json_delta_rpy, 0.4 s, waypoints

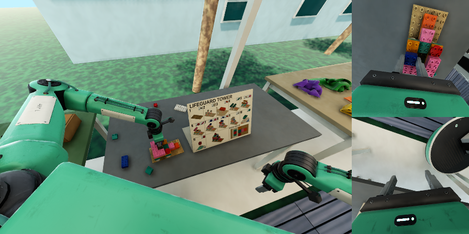R 362 -326 78, 0 -1 -100, -84 54 -1, 80. L 436 205 72, 1 0 -100, -82 -58 -1, 31. Base. Head 15 48. Camera 129 19 668, 65 17 -74, 26 -97 0

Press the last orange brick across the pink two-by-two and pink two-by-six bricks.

{"right": {"position": {"x": -0.1, "y": 0.5, "z": 0.8}, "rotation": {"roll": -0.1, "pitch": 0.0, "yaw": 0.0}}, "left": {"position": {"x": -0.7, "y": 1.1, "z": 0.2}, "grip": 0.44}, "head": {"pan": -0.1, "tilt": 0.0}}
